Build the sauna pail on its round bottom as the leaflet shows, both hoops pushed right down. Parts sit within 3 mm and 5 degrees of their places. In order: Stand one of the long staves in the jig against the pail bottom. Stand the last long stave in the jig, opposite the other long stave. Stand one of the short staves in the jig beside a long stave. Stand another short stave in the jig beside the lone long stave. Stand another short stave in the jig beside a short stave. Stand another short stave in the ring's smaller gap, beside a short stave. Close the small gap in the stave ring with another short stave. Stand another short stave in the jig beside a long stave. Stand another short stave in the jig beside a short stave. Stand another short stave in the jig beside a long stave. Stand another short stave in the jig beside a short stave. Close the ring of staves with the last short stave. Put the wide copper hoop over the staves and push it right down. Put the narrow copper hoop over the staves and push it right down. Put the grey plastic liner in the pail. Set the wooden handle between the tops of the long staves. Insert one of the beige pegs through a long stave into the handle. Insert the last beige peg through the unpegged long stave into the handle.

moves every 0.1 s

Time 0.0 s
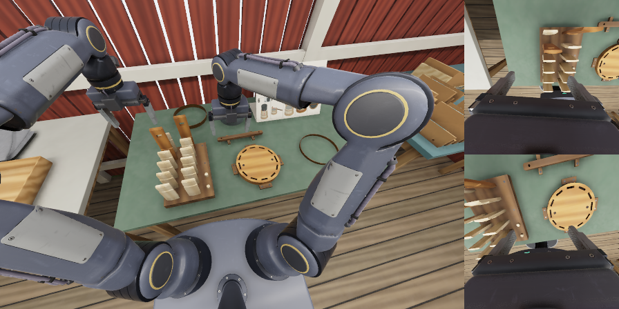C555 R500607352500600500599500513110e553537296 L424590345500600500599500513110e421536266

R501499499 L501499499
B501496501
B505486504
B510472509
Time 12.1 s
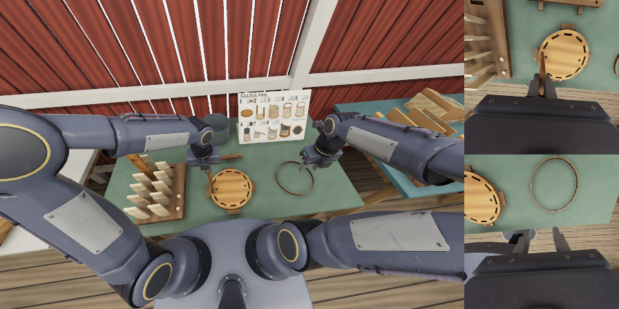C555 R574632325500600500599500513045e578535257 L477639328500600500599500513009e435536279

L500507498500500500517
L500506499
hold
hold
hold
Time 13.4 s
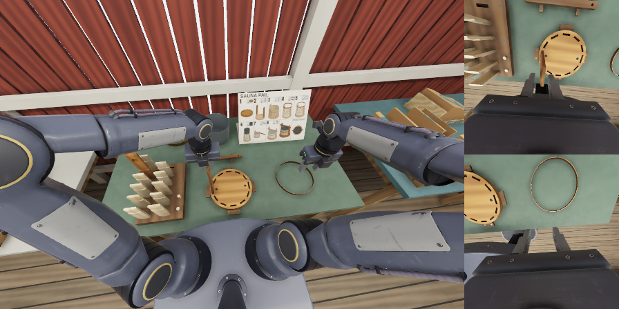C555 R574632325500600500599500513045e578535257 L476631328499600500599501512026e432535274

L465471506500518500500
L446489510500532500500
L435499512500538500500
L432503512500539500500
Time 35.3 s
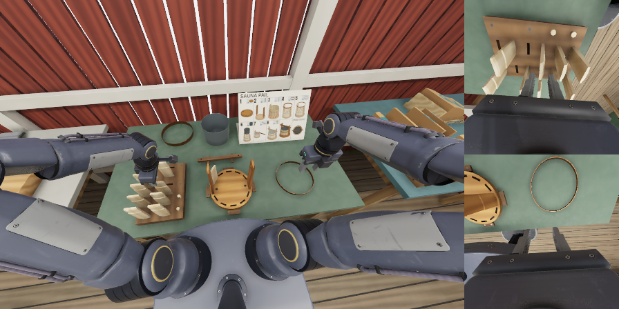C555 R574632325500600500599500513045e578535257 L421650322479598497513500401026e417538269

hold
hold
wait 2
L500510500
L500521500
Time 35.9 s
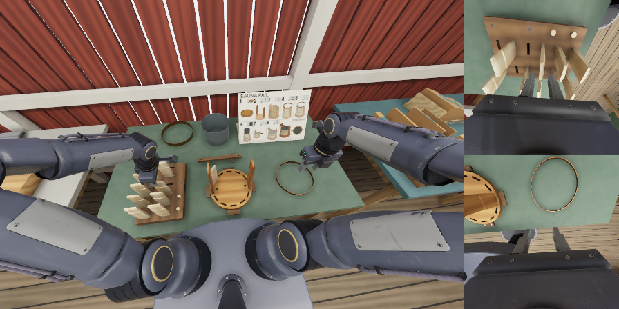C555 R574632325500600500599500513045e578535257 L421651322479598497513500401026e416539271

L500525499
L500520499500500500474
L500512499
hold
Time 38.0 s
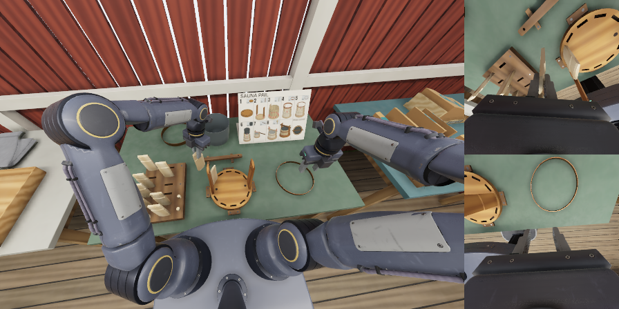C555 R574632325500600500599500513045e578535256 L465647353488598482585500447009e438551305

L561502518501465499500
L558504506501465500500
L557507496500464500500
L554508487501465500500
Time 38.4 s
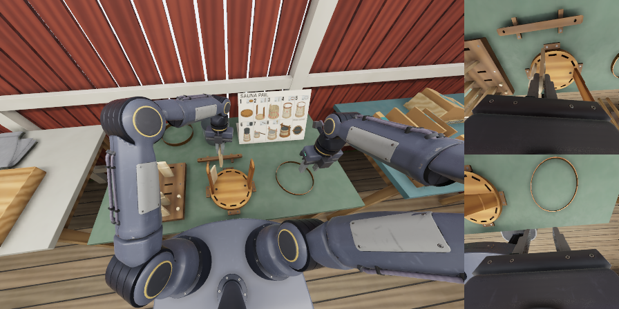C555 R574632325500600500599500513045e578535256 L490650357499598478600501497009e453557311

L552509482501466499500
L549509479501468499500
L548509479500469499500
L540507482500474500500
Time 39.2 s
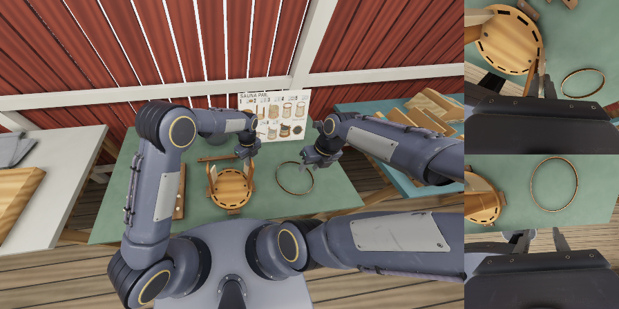C555 R574632325500600500599500513045e577535256 L521655346513598483579500561009e469556307

hold
hold
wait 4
L495502495
L490505491501499500500
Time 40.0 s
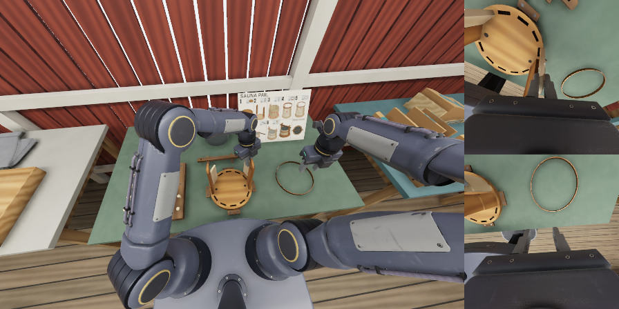C555 R574632325500600500599500513045e577535256 L520656345513598483579500561009e469556306

L492506493
L496506496
L498507498
L499507499
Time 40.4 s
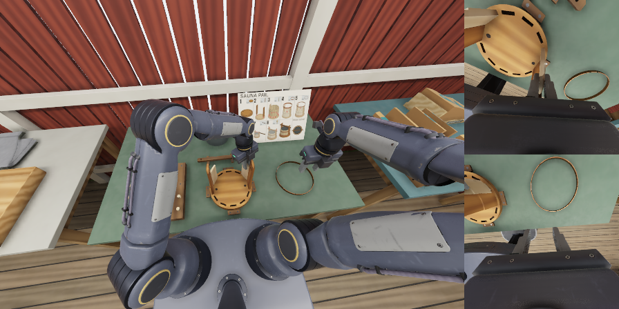C555 R574632325500600500599500513045e578535256 L518659344513598484579500562009e468555306

L499504499
hold
hold
L499503499
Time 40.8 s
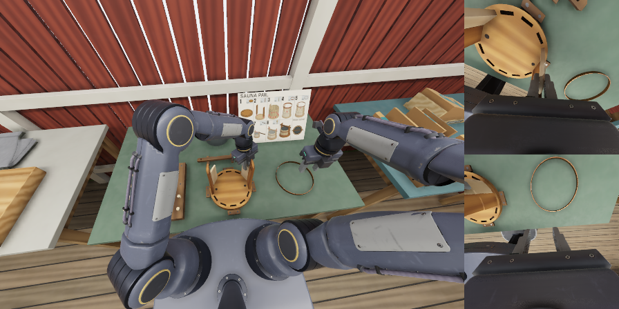C555 R574632325500600500599500513045e578535256 L518660344513598484579499562009e468556307

L499507499500500501517
L499506499
L499503499500500500500
hold
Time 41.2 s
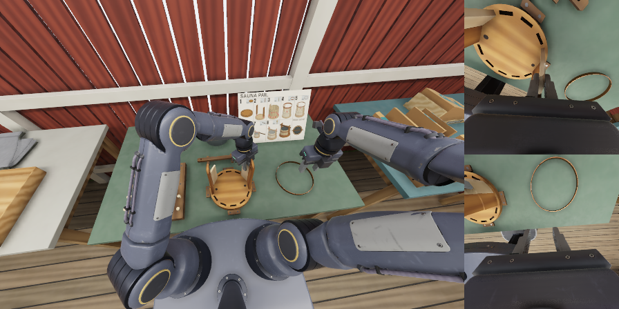C555 R574632325500600500599500513045e578535257 L518662344513598484579500561010e469557308

hold
hold
L499497498
L499486499
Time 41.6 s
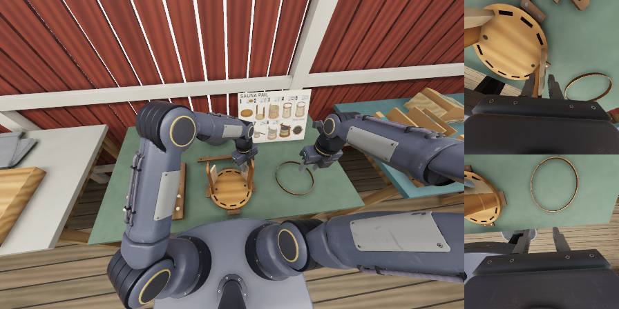C555 R574632325500600500599500513045e578535256 L518663344513598484579500561026e469557308

L499473499
L497463500
L491460500500499500500
L473467503501493501500
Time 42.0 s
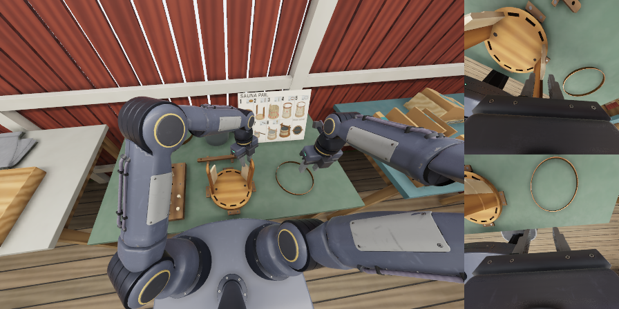C555 R574632325500600500599500513045e577535256 L517648344513598484578500562026e465550302

L456479506502486502500
L443490508502482503500
L438497509502481503500
L436500507502481503500
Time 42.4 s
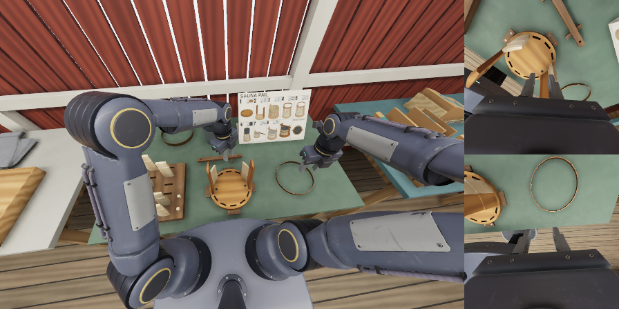C555 R574632325500600500599500513045e578535257 L498643347513599490564500577026e453544296

L438501506502482503500
L435502504502481504500
L435504501502481504500
L436505499501481504500
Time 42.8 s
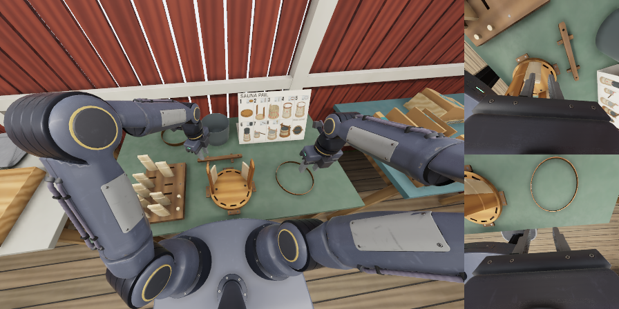C555 R574632325500600500599500513045e578535256 L467644350510599497536500593026e443540290

L436506497501481504500
L437507495501482504500
L438507494500482504500
L440507495500482504500
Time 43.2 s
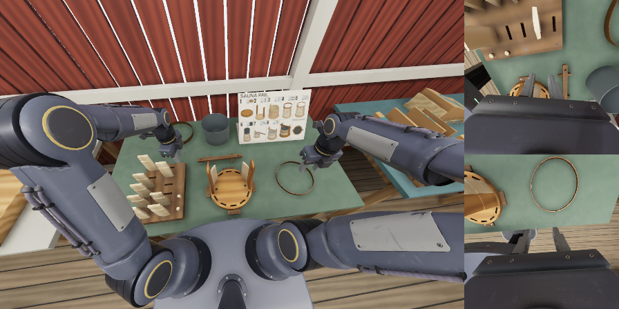C555 R574632325500600500599500513045e578535257 L439647348505600499508500600026e435540287

L445507495500484504500
L457505496500487503500
L470502497500491502500
L485501498500496502500
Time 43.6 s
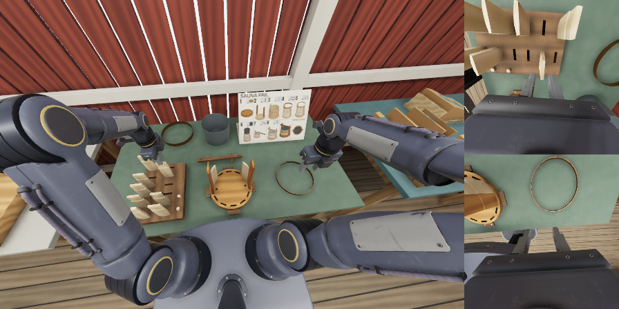C555 R574632325500600500599500513045e578535256 L420650347501600500488501599026e431541288

L495500498
hold
hold
hold
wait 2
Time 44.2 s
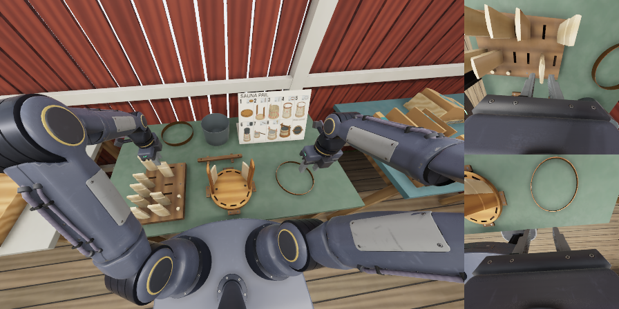C555 R574632325500600500599500513045e578535256 L418650347500600499487500599026e431541288

L500510499e496504505
L500521499
L500524500
L500521500501500500474
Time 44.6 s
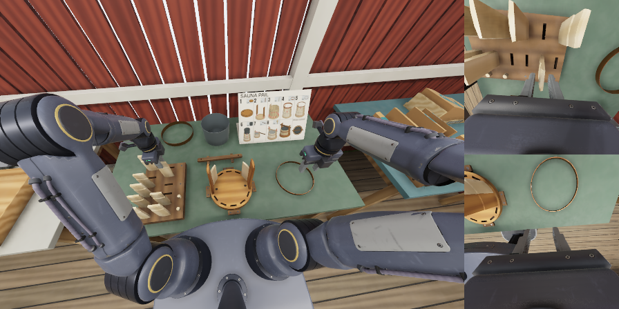C555 R574632325500600500599500513045e578535256 L418658347500600499487501599026e430544292

L500513499
hold
hold
hold
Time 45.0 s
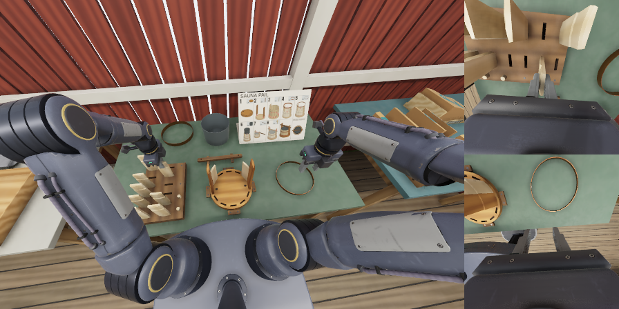C555 R574632325500600500599500513045e578535256 L418660347500600500487500599009e430545294

hold
L500497499
L501486499
L503474499500502500500
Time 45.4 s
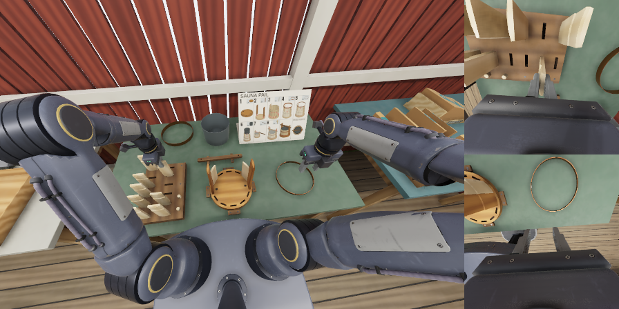C555 R574632325500600500599500513045e578535256 L419658347500600500487500599009e430544292

L513472500500513500500
L525478502500526500500
L535487503500538500500
L542494504500545500500
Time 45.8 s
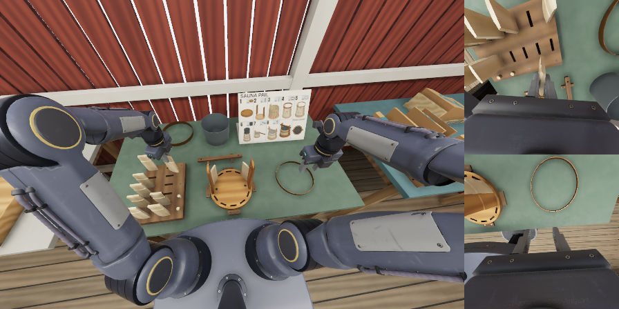C555 R574632325500600500599500513045e578535257 L428649348500600500523500597009e431540287

L546498504499548500500
L547498504499548500500
L545497504500547499500
L544498503500547499500
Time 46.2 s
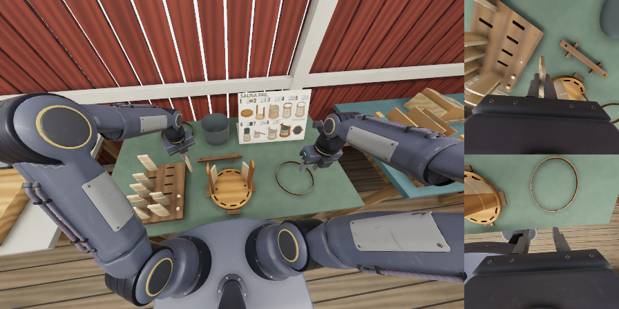C555 R574632325500600500599500513045e578535256 L451648350500600500587500550009e434541290

L543500503500548499500
L541502503500548500500
L538504502500547500500
L537506501500546499500
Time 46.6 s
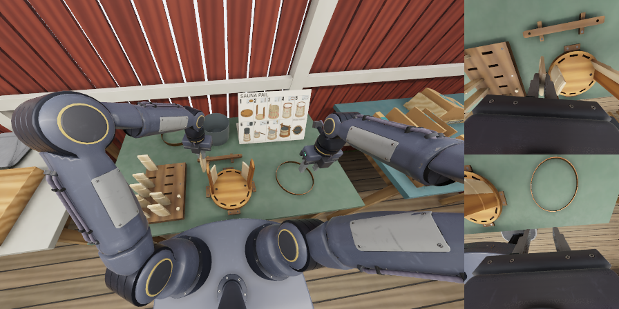C555 R574632325500600500599500513045e578535256 L469649352499600499598500479009e437544295

L536510500500547499500
L535512500501547499500
L528512499501538499500
L518510498500527500500
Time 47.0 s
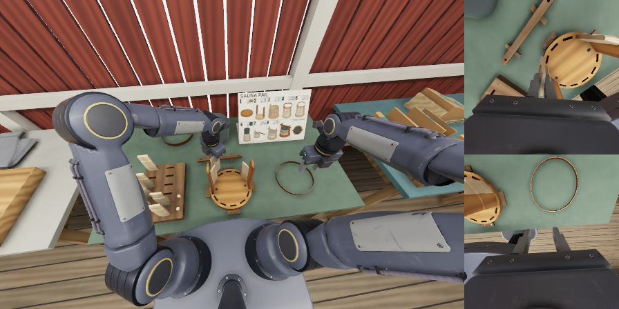C555 R574632325500600500599500513045e578535256 L481654352500600500571500430009e440549303

L509505499500515500500
hold
L500499499
hold
L499499499500500500500
L499499499
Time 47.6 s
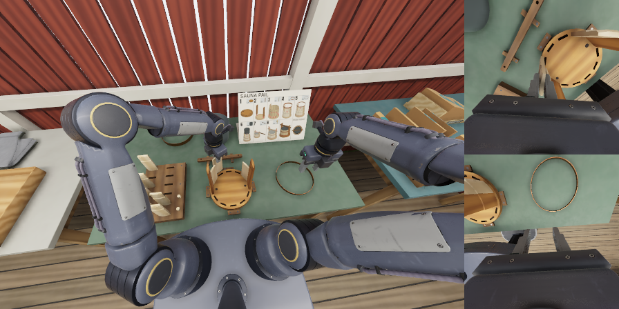C555 R574632325500600500599500513045e578535256 L484655352500600500561500421009e441551304

hold
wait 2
L503502494501500500500
L507505490
L506507491
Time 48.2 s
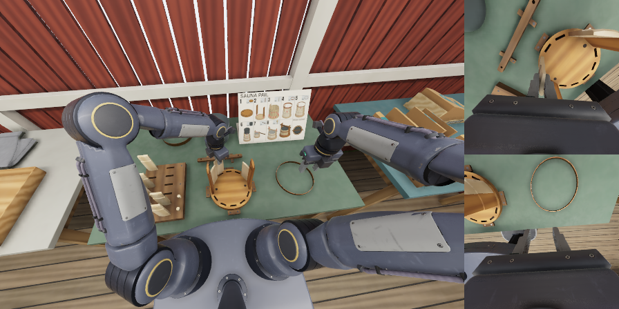C555 R574632325500600500599500513045e578535256 L486657349500600501561500421009e442550304

L502507495
L500507498
L499506499
L499504499
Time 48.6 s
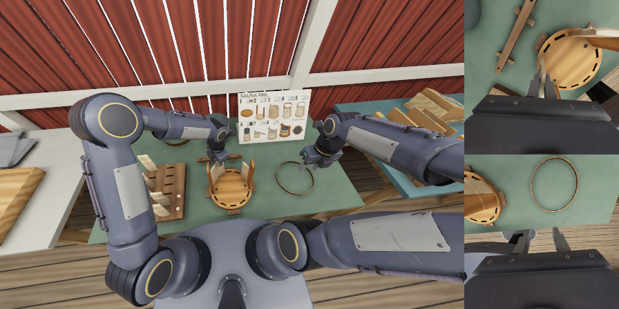C555 R574632325500600500599500513045e578535256 L486660349500600501561500421009e443551305

hold
hold
hold
L500503499
L500507499500500500517
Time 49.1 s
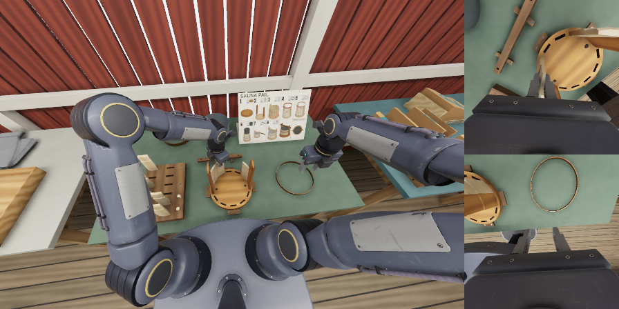C555 R574632325500600500599500513045e578535256 L486661349500600501561501421009e444552306

L500506499
hold
hold
hold
hold
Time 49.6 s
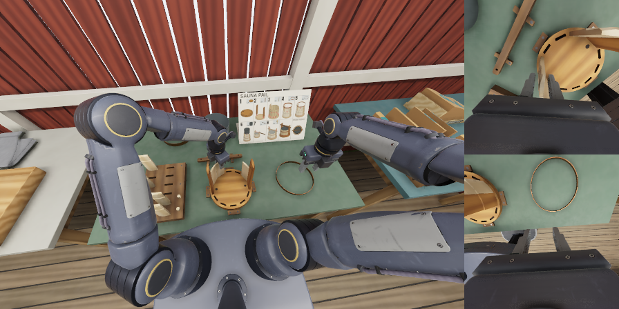C555 R574632325500600500599500513045e578535256 L486663349500600501561501421026e444552307

L499497499
L499486499
L499473499
L496462498
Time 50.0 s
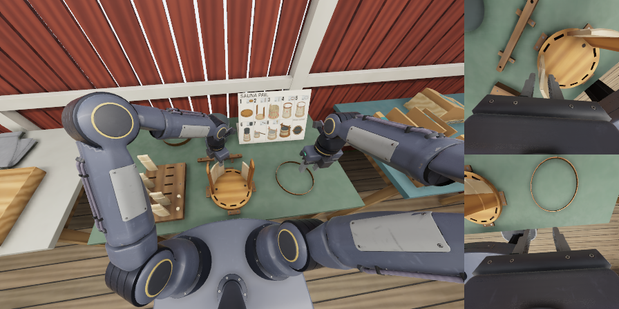C555 R574632325500600500599500513045e578535256 L486655349500600501561501421026e443550304

L489459497500501500500
L471470494500505500500
L452484490500509500500
L440497487499510500500
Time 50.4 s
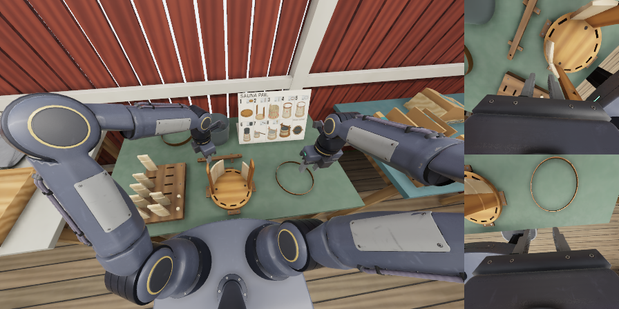C555 R574632325500600500599500513045e578535256 L471644346500600501553501415026e433544294

L437502486500511500500
L437505486500511500500
L437505487500511500500
L436505487500511501500
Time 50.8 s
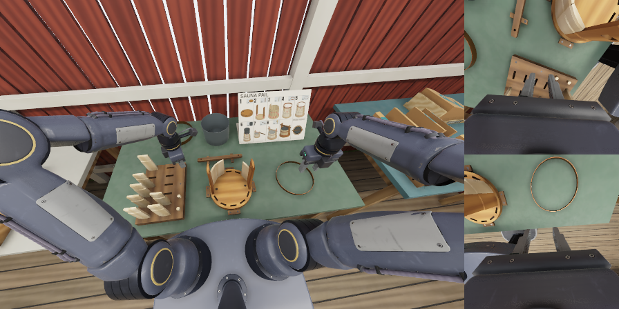C555 R574632325500600500599500513045e578535257 L443646341501600501538500408026e419542283

L435504486500511501500
L437504486499510500500
L438504487500510500500
L440504488500511501500
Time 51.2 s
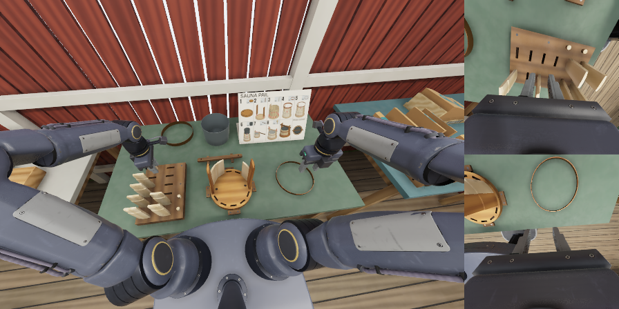C555 R574632325500600500599500513045e578535257 L415648335501600500523500403026e411542273

L443504488500510501500
L456503490500507501500
L468502492500505501500
L484501496500503500500
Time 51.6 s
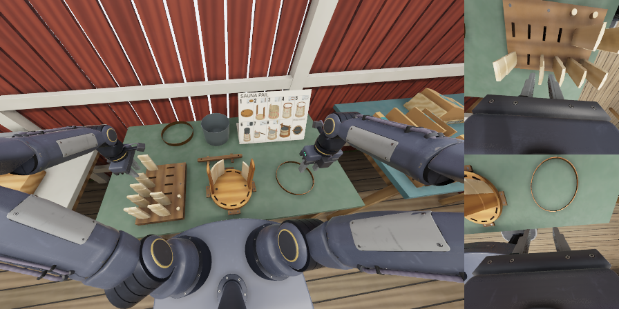C555 R574632325500600500599500513045e578535257 L399650332500600500514500401026e407543270

hold
hold
hold
hold
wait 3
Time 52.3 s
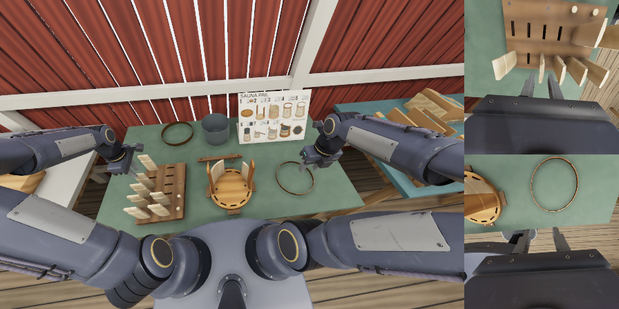C555 R574632325500600500599500513045e578535257 L398650332500600500513500401026e407543270

hold
L501499499
hold
L501499499
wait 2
L500510499
L500520499
